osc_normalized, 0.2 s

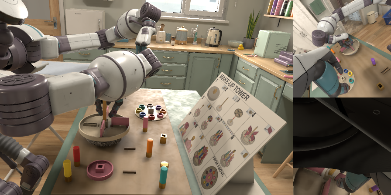R 597 2 934, -14 -4 -99, -98 -10 14, 9, tips 21 37 153, 24 77 155, 9 55 85. L 648 307 1069, 0 0 -100, -14 99 0, 19, tips 21 -30 153, 23 -86 155, 9 -54 92. Camera 907 -739 1343, -19 90 -39, 97 23 7

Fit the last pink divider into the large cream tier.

[0.000, 0.000, 0.000, 0.000, 0.000, 0.000, 0.85, -0.001, 0.007, 0.000, 0.000, 0.000, 0.000, 0.000, 0.005, 0.022, 0.000, 0.000, 0.000, 0.000, 0.000, 0.000, 0.67, 0.000, 0.000, 0.000, 0.000, 0.000, 0.000, 0.000, 0.000, 0.000]
